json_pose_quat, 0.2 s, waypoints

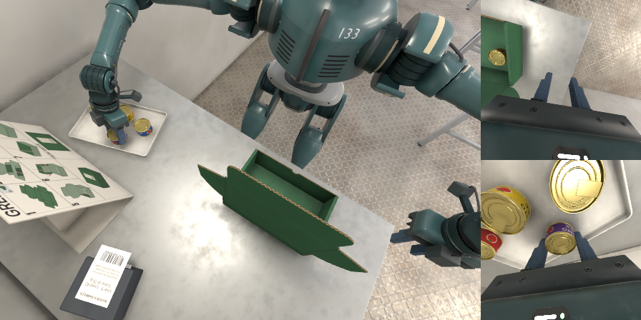R 474 -450 28, 24 -5 -97, 23 97 0, 51. L 423 374 181, 0 0 -100, 8 100 0, 34. Base. Camera 646 51 670, -41 -15 -90, -47 88 6
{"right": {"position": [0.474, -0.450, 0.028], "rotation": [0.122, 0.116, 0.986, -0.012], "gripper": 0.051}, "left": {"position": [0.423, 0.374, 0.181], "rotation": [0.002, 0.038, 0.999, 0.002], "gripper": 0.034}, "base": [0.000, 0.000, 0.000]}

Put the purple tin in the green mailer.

{"right": {"position": [0.474, -0.449, 0.048], "gripper": 0.042}}
